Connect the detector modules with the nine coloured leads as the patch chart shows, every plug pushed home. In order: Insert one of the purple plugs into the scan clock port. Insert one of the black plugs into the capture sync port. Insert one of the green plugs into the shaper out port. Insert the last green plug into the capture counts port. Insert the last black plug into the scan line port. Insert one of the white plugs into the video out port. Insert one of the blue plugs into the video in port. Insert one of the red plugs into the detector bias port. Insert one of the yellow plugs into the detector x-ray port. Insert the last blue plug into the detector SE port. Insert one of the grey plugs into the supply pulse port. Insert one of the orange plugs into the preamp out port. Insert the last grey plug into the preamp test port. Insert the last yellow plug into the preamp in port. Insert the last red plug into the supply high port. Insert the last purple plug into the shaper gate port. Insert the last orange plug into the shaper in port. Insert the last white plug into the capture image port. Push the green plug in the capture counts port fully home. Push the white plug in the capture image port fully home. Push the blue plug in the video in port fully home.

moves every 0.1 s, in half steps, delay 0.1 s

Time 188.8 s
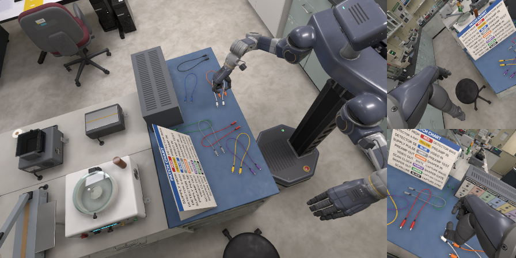C562 R508737427508597476405500468011t518528607i517566608m506543575r490540566l479539560e558730511 L580683277500600500595500532096t515512623i521394624m504394625r487393622l472396602e650695283

B530536487
B524528490
B517520493
B509511496
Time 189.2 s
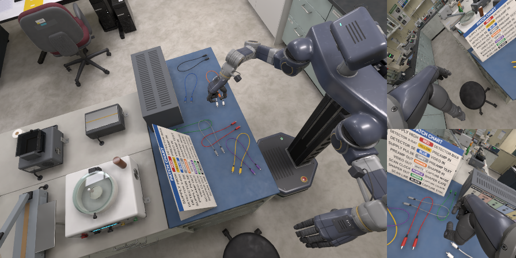C562 R501737413508597476404500471011t518528607i517566608m506543575r490540566l479539560e554730495 L568683261500600501596500528096t515512623i521394624m504394625r487393622l472396602e637695263

hold
hold
hold
hold
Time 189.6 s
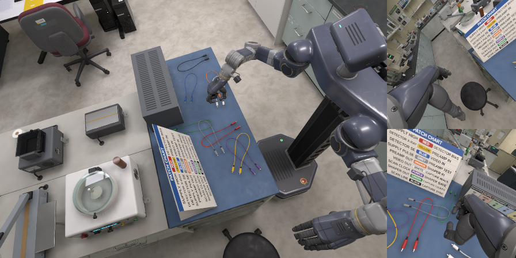C562 R501737413507597475404500472011t518528607i517566608m506543575r490540566l479539560e554730492 L567682260500600500596500528096t515512623i521394624m504394625r487393622l472396602e635695260

R498500496
hold
hold
hold
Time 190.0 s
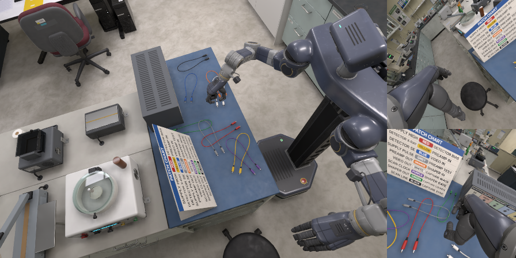C562 R500737412508597475404500472011t518528607i517566608m506543575r490540566l479539560e553730492 L567683260500600500596500528096t515512623i521394624m504394625r487393622l472396602e634695260

hold
hold
E506504
E525518
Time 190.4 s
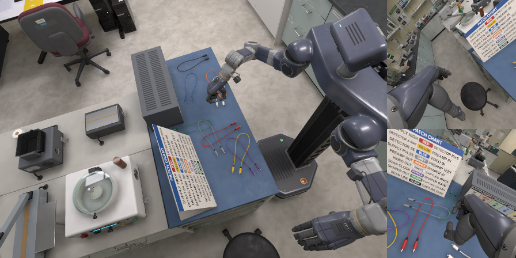C562 R501737413507597475404500472011t518528607i517566608m506543575r490540566l479539560e554730492 L567683260500600500596500528096t515512623i521394624m504394625r487393622l472396602e635695260

E547534
E558541
E547533
hold
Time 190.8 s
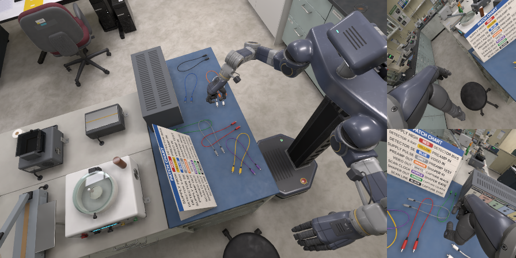C562 R501737412507597475404500472011t518528607i517566608m506543575r490540566l479539560e554730492 L567683260500600500596500528096t515512623i521394624m504394625r487393622l472396602e635695260

hold
hold
hold
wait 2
R498516499
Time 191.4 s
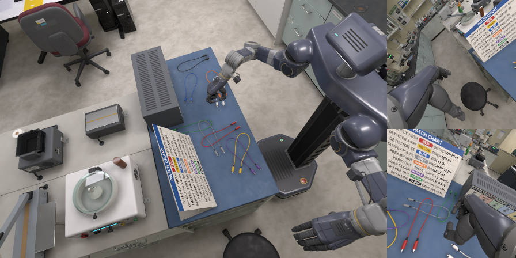C562 R501737412507597475404500472011t518528607i517566608m506543575r490540566l479539560e554730492 L567683260500600500596500528096t515512623i521394624m504394625r487393622l472396602e635695260

R492536498
R485566496
R479592494e529552488
R478604491e532554484
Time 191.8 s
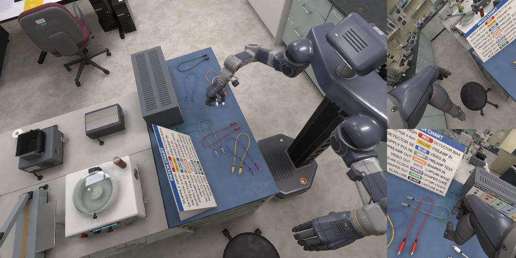C562 R498745412508597475404500472011t518528607i517566608m506543575r490540566l479539560e556735490 L567683260500600500596500528096t515512623i521394624m504394625r487393622l472396602e635695260

R479600492e530550482
R485576496
R490548497
R496522499
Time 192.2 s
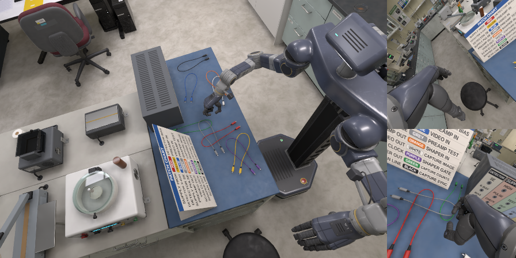C562 R494766410508597475404500471011t518528607i517566608m506543575r490540566l479539560e562745487 L567683260500600500596500528096t515512623i521394624m504394625r487393622l472396602e635695260

hold
hold
R502516499
R501536496500502500500
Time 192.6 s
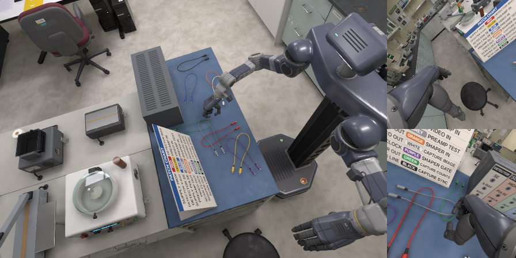C562 R493769410507597475404500472011t518528607i517566608m506543575r490540566l479539560e563747486 L567683260500600500596500528096t515512623i521394624m504394625r487393622l472396602e635695260

R501546496
R501548496e517518490
R501542498e514514494
R502532501e512512495
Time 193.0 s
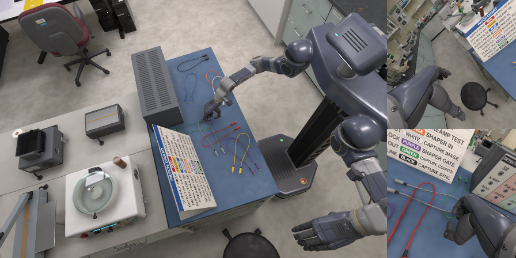C562 R493779408507597475404500472011t518528607i517566608m506543575r490540566l479539560e566751484 L567683260500600500596500528096t515512623i521394624m504394625r487393622l472396602e635695260

R502520501
R502510501
R502506501
R501502502
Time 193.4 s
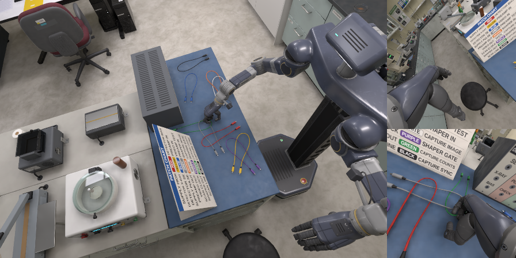C562 R493784408507597475404500472011t518528607i517566608m506543575r490540566l479539560e568753483 L567683260500600500596500528096t515512623i521394624m504394625r487393622l472396602e635695260

hold
hold
Rt500505500i501495500
hold
Ri501495500
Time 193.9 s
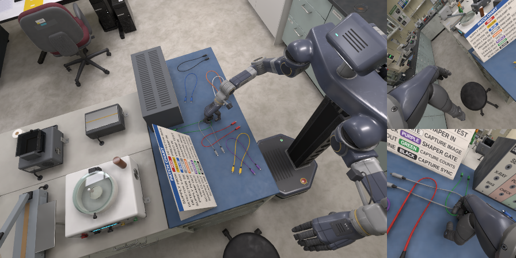C562 R493784408507597475404500472010t518529606i518565608m506543574r490540566l479539560e568753483 L567683260500600500596500528096t515512623i521394624m504394625r487393622l472396602e634695260

Ri500495500
Rt500501500
Rt500502500
Rt500503500
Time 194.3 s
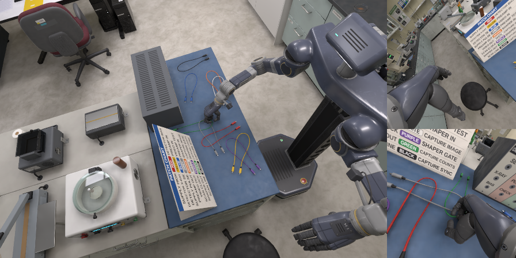C562 R493784408507597475404500472003t518533606i518560608m506543574r490540566l479539560e568753483 L567683260500600500596500528096t515512623i521394624m504394625r487393622l472396602e635695260

Rt500500499i501497499m500500499r500500499
Rt499501500i500499500m500501500r500500499
Rt500500499i501497499
R508502502t500501500i500499500m500500501r500500501
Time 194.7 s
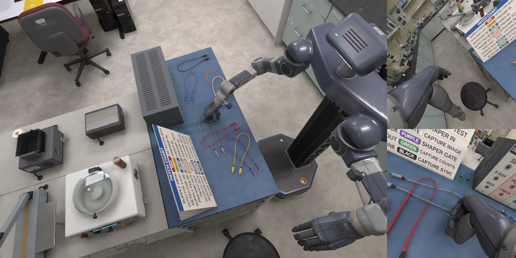C562 R493784408507597475404500472001t518535606i519559608m506543574r490540566l479539560e568753483 L567683260500600500596500528096t515512623i521394624m504394625r487393622l472396602e635695260

R515502504t500501499i500497499m500500499r500501500
R527502508t500500501i499500500m500499500r500500501
R540502512
R552502515m500500501
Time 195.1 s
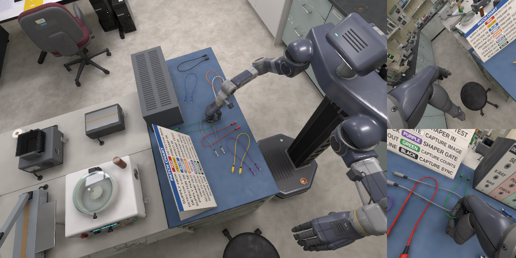C562 R495784409507597475404500472000t518536606i518558608m506543574r490540566l479539560e571754483 L567683260500600500596500528096t515512623i521394624m504394625r487393622l472396602e635695260

R558502517e553506511
R560502517i500499500e556502514
R561502518e559500511
R560502517e559496511
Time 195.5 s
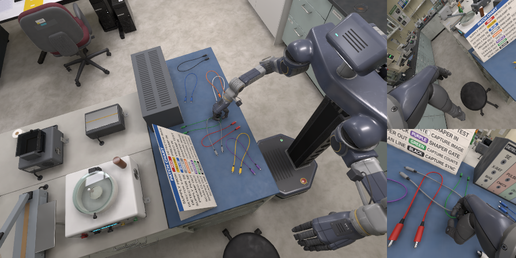C562 R507784412506597475404499473000t518536606i518559608m506543575r490540566l479539560e583756486 L567683260500600500596500528096t515512623i521394624m504394625r487393622l472396602e635695260

R554502516e551486519
R544502515e536476527
R532502511i500498500e522474525
R521502506e510480517
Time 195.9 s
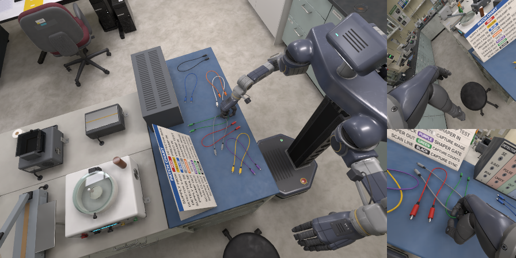C562 R518784415506597475404499473000t518536606i518559608m506543575r490540566l479539560e594753489 L567683260500600500596500528096t515512623i521394624m504394625r487393622l472396602e634695260

Ri500498499
hold
hold
hold
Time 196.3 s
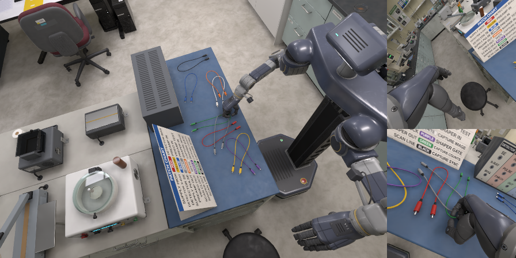C562 R520784416507597475404500472000t518536606i518558608m506543575r490540566l479539560e595751491 L567683260500600500596500528096t515512623i521394624m504394625r487393622l472396602e634695260

Rt500496500i500503500
Rt500491500i499508500
Rt500490500i499509500
Rt500491500i499508500
